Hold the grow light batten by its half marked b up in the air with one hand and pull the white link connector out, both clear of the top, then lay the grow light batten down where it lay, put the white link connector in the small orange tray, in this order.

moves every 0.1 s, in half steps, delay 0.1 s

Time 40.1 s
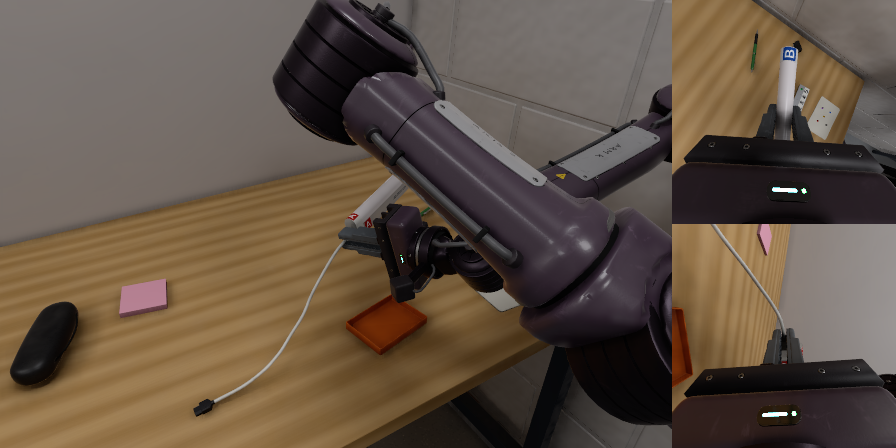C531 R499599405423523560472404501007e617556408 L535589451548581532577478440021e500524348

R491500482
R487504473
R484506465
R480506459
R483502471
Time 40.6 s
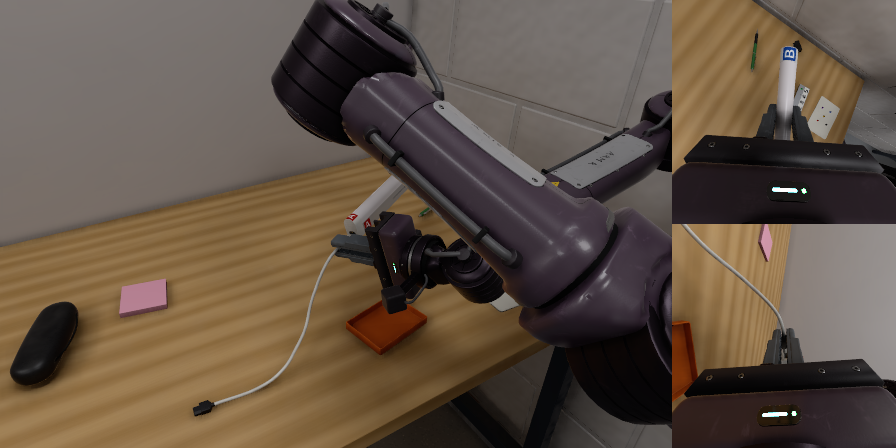C531 R495600399423523560472404501007e612558405 L535589451548581532577478440021e500524348

R491500484
hold
hold
hold
hold
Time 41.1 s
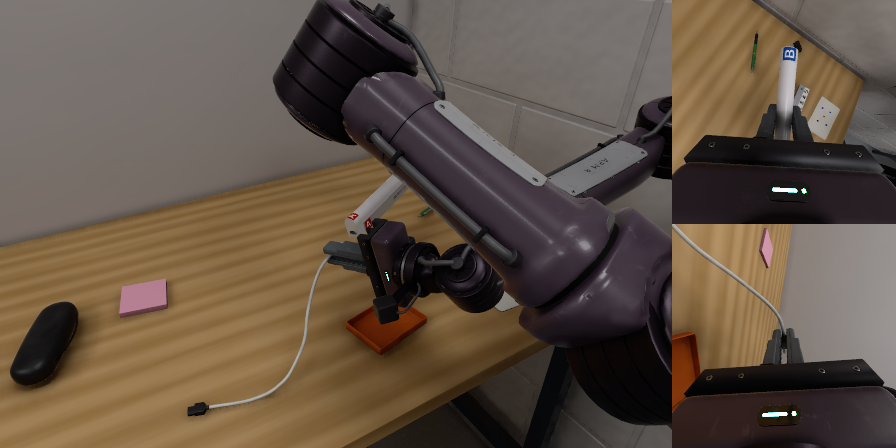C531 R494600397423523560472404501007e611559403 L536589451548581532577478440021e500524348

hold
hold
hold
R519494487
R533490476 L498500496
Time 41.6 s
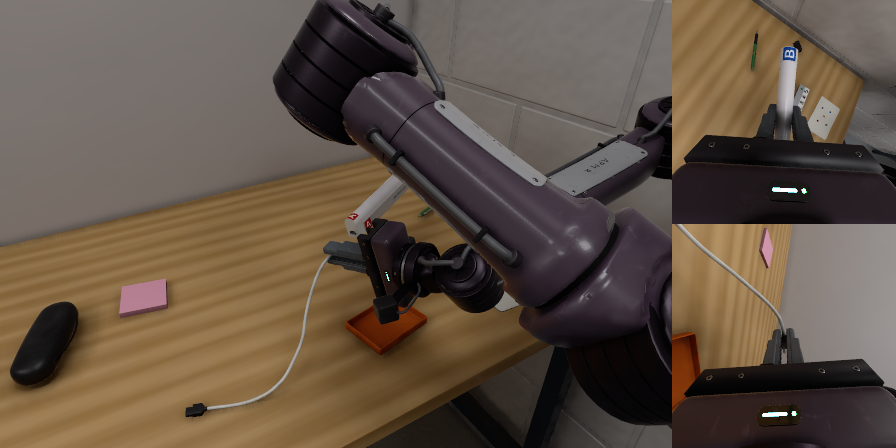C531 R495600396423523560472404501007e612560404 L535589451548581532577478440021e500524348

R535488474 L480512491500500504500
R527490479 L459526484500500508500
R515494489 L435540477499500512500
L421550474499500514500
L415552472499500514500
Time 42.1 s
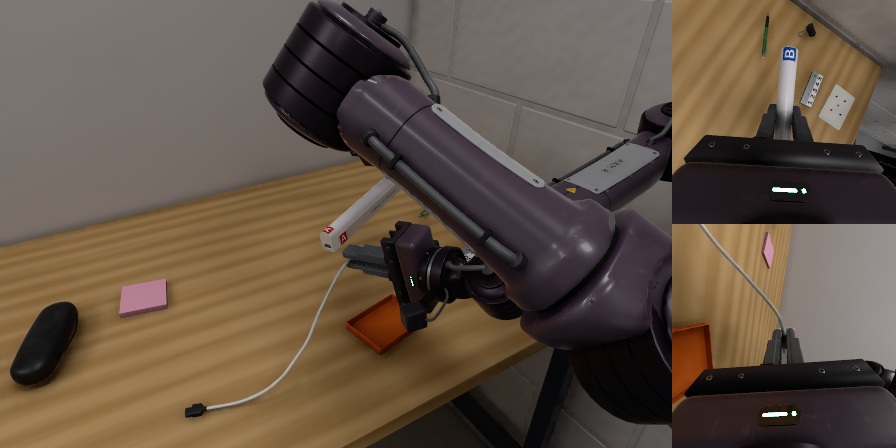C531 R501598392423523560472404501007e614562406 L521598447542585532578484440021e497525345

L415552472501502516500
L417552472501502516500
L419552472499500514500
L417552472499500514500
R502498498 L421554474501502514500
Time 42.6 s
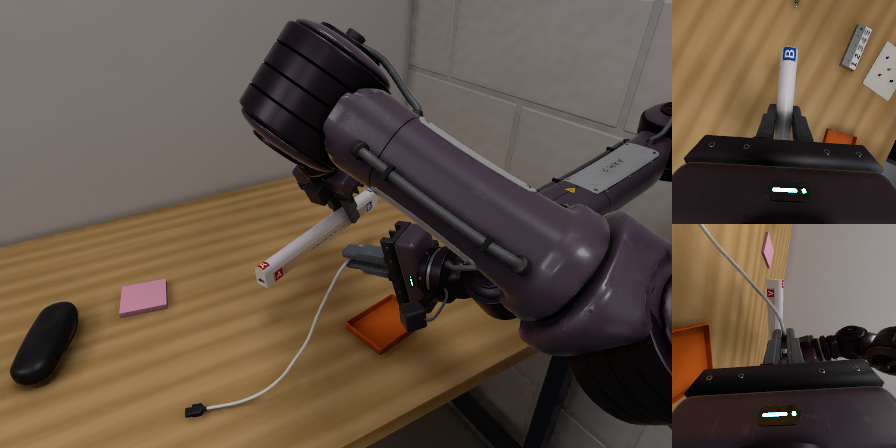C531 R501598392423523560472404501007e614562406 L497614439531590532579495438021e493528342

L441564479501500512500
L463574486500500508500
L482566493
L498552498500500502500
L504534498
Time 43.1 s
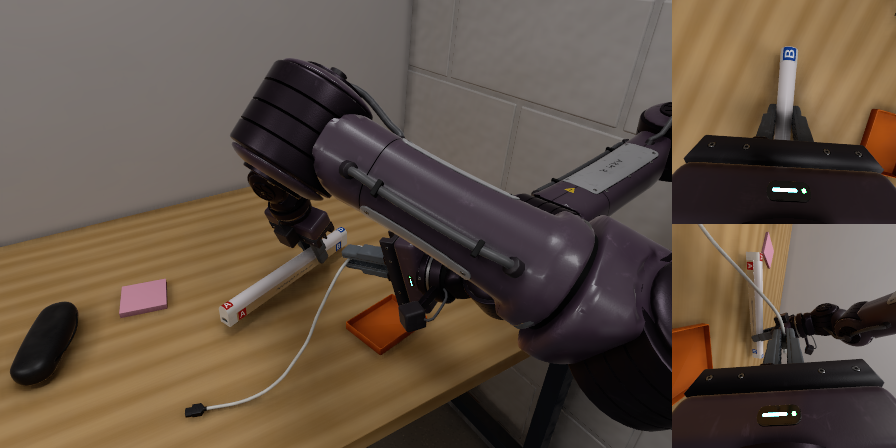C531 R500599392423523560472404501007e614562406 L487632436526591531578499438021e491536344

L504520498
L502508496
hold
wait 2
L502498500500500500539
hold
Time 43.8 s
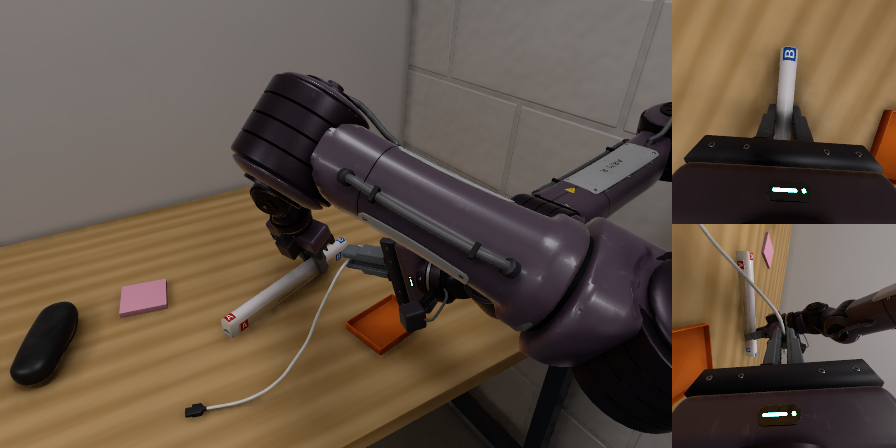C531 R500599392423523560472404501007e614562406 L487635436525591532578500438021e491537345

hold
hold
hold
hold
hold
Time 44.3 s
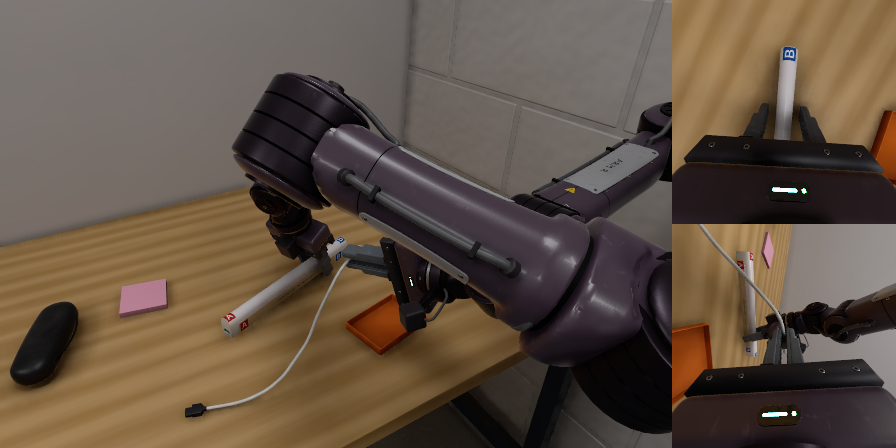C531 R500599392423523560472404501007e614562406 L487635436526591532578500438058e491537345

hold
R508504500494498500500
R518514507484494495500
R525522511474490493500e543518524
R529526513468490490500e545520528
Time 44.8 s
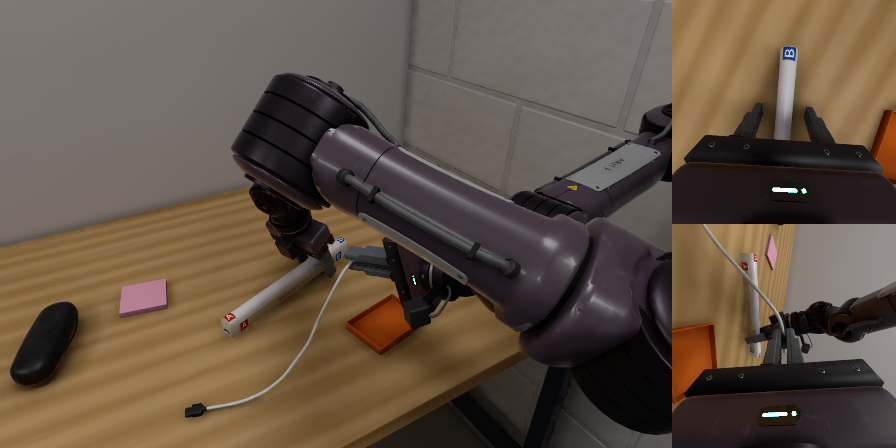C531 R503601393422530555470405508007e619564410 L487635436526591532578500438060e491538345

R529526513469490488500e547532526 L504482498
R527526511467492486500e539540514 L502456498
R524526507467498484500 L490432492
R520526505469502482500 L475416479
R516526503471506481500 L459418470
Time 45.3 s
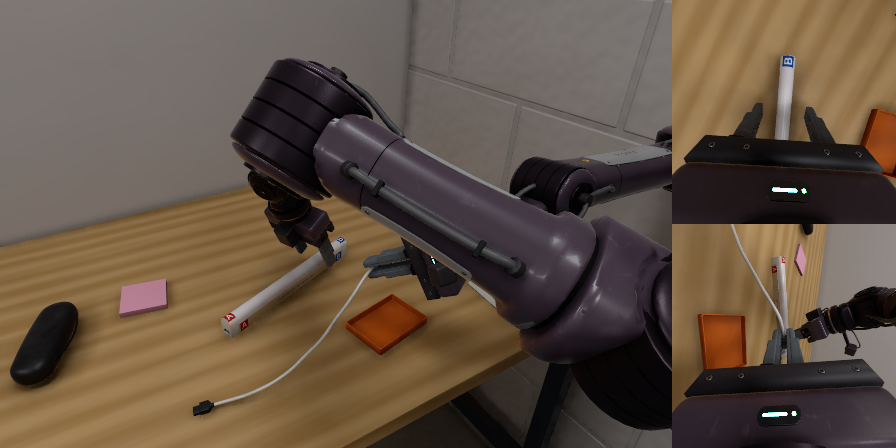C531 R509609397425554537457417535007e628574413 L486624435525591532578500438060e491531340

R512524501473508479500 L450430465
R510522501473510477500 L452448468
R512522501473512477500 L465464476
R512522499473512477500e465484482 L481478485
R512520497473510479500e469460488
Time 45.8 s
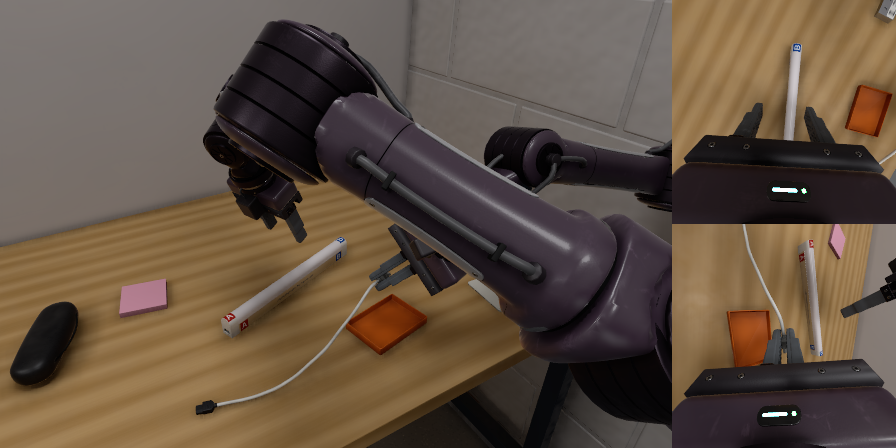C531 R512616397441577525446440559007e620576408 L474610428526591532578500438060e491526334

R512518497473510479500e472452491 L502496498
R512518499473512477500e471452487
R510526499475510479500e473460485
R510536497479508483500e481478487
R508540498487506489500e485488489
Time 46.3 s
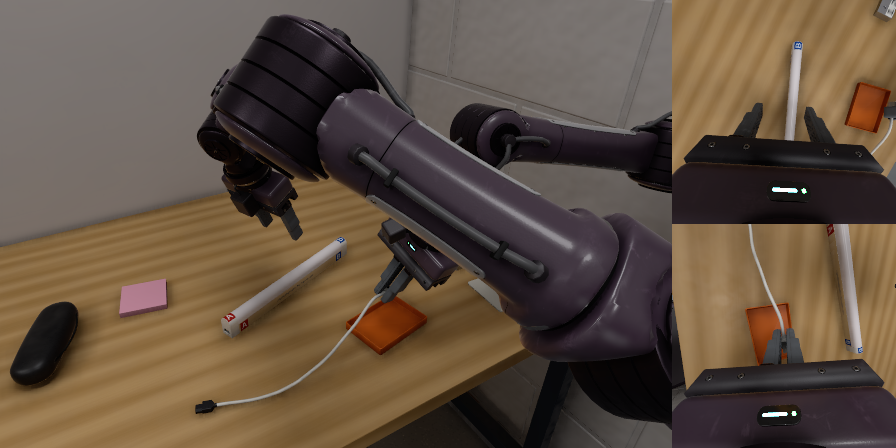C531 R515623397461592509443469576007e613565405 L473609427526591532578500438060e491526334

R506540500e490494494
R502528498e498500498
Re498502498
R504500498500500500500
hold
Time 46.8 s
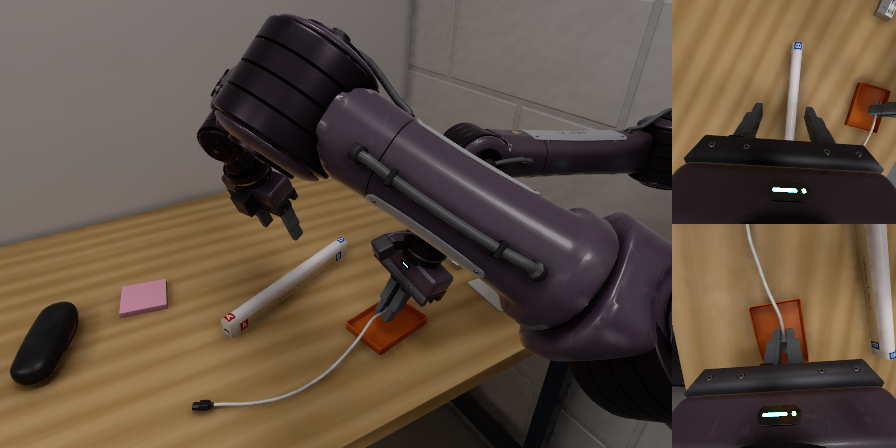C531 R515631397464593506444474578007e613565405 L473609427526591532578500438060e491526334

hold
hold
hold
hold
hold
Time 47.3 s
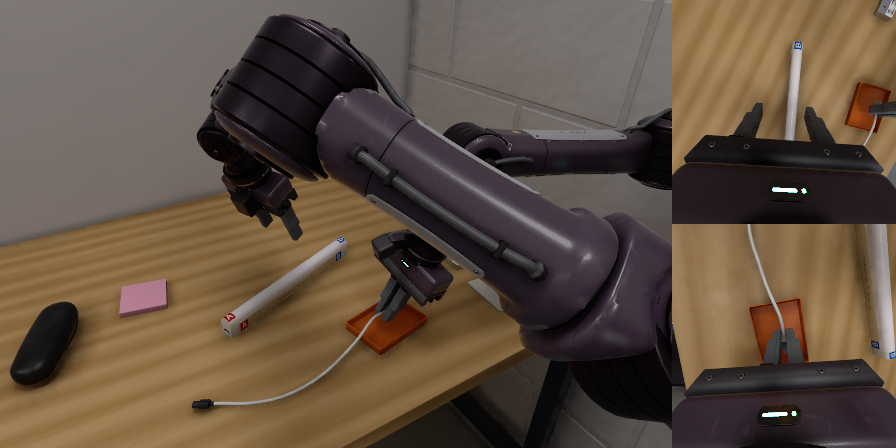C531 R515631397465593506444474578007e613565405 L473609427526591532578500438060e491526334

hold
hold
hold
hold
hold
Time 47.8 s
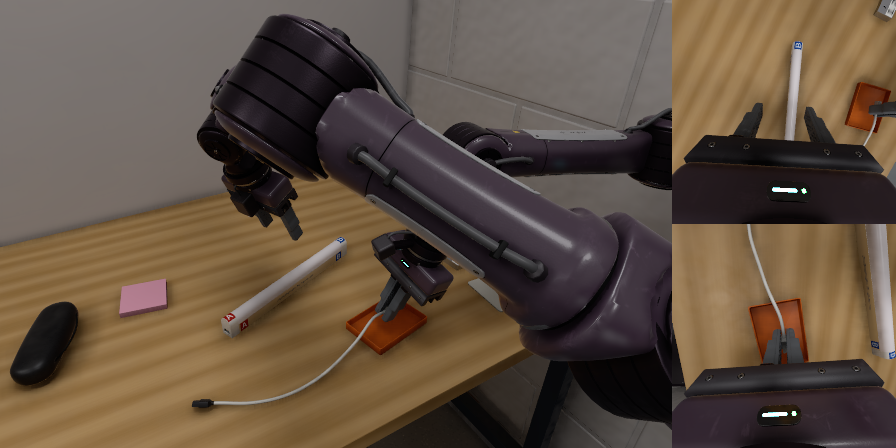C531 R515631397465593506444474578007e613565405 L473609427526591532578500438060e491526334

hold
hold
hold
R502508500
R502516500
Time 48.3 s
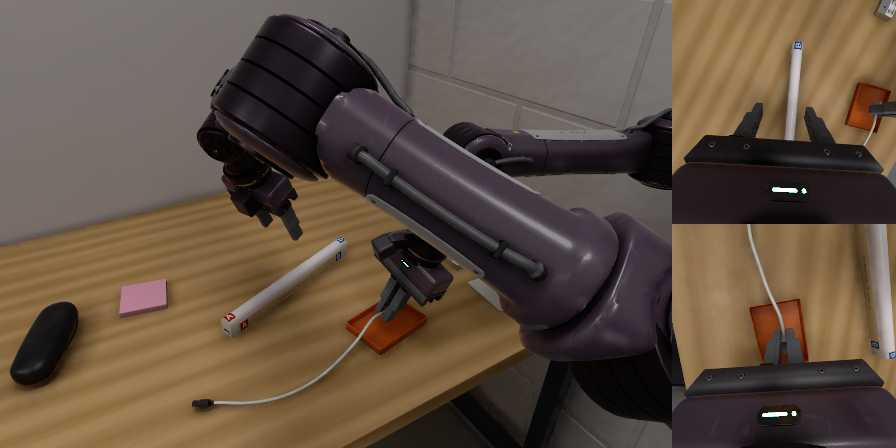C531 R515631397465593506444474578007e612565405 L473609427526591532578500438060e491526334

R502518498
R502514498500498500517
R502508498
hold
hold
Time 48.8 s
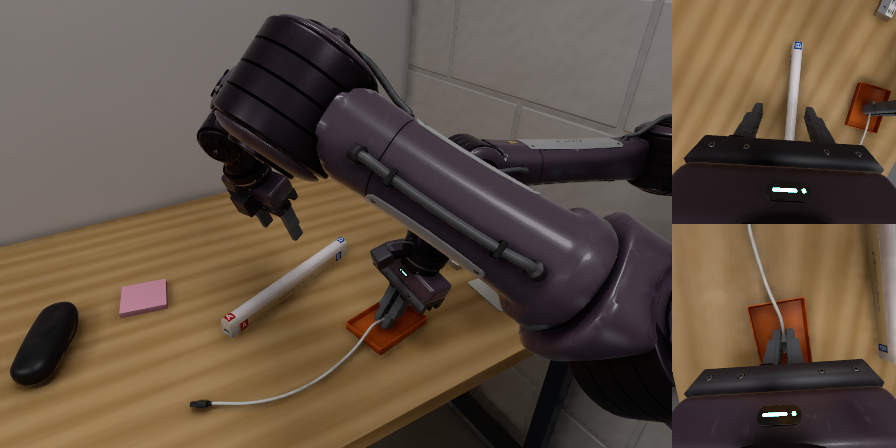C531 R515635397465593505443474578009e612567404 L473609427526591532578500438060e491526334

R504498498
hold
hold
R504498498
R504492498
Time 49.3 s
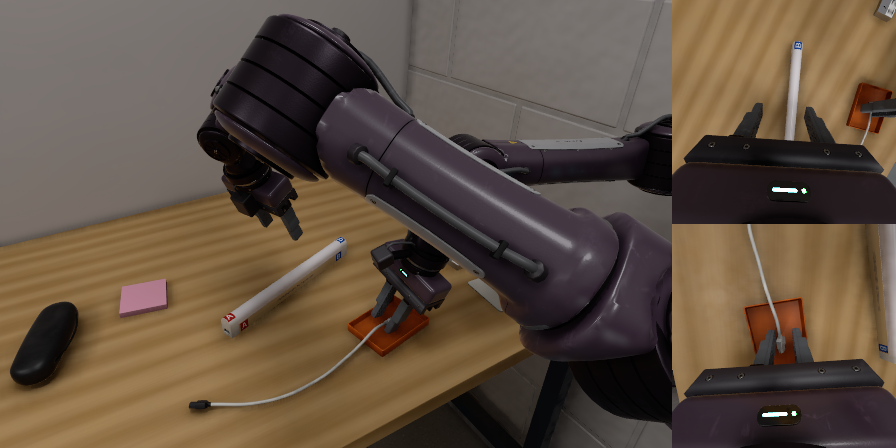C531 R515635397465593505443474578024e613567405 L473609427526591532578500438060e491526334

R510478499
R516460497
R522446497e511472511
R524438495e515450513 Le502502508
R526432495e519436511
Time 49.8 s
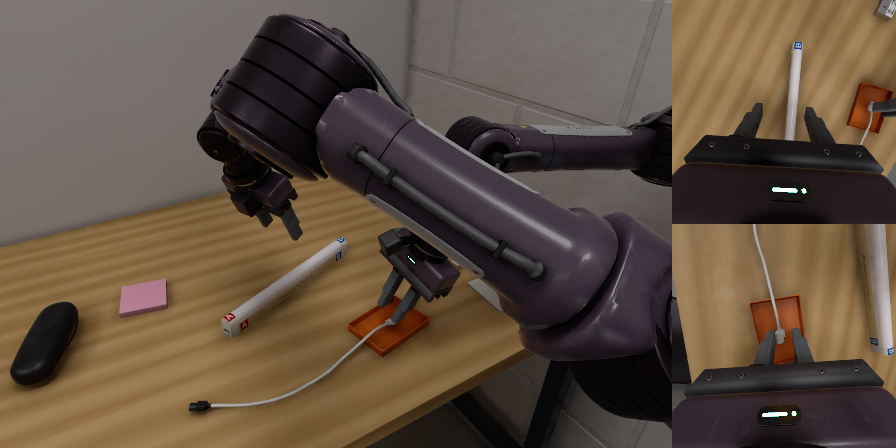C531 R519625396464593505443474578024e616559407 L473609428526591532578500438060e491525334

R528432495e520430507
R524444495e518440503
R516462497e512456499
R508482498e502476496
hold
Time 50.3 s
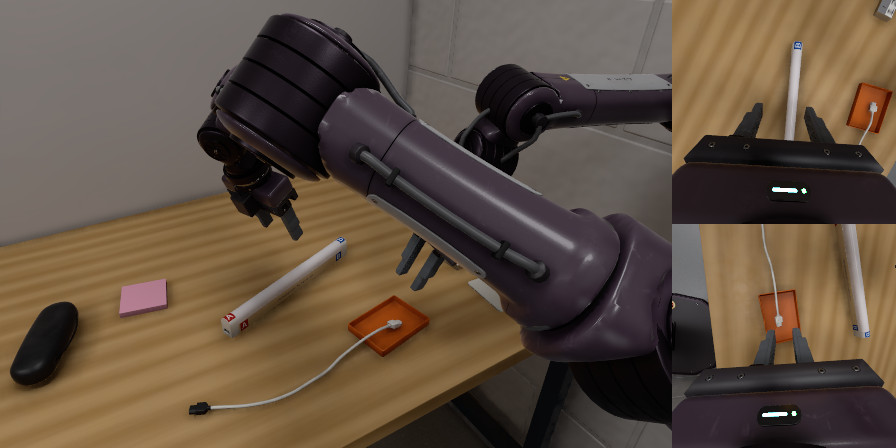C531 R524611396464593505443474578024e620545408 L473609427526591532578500438060e492526334

hold
hold
hold
hold
hold
